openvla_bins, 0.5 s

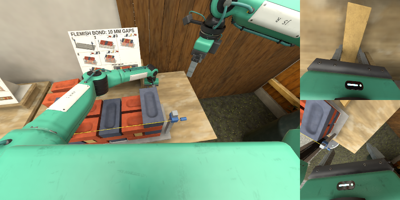R 192 -145 429, -1 55 83, 57 -68 46, 105. L 12 -87 870, 1 56 83, -100 0 1, 46. Base. Head -1 56. Camera 737, 0 -55 -83

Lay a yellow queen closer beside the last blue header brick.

129 129 127 128 128 128 244 133 137 127 120 141 117 84 128 128 128 128 128
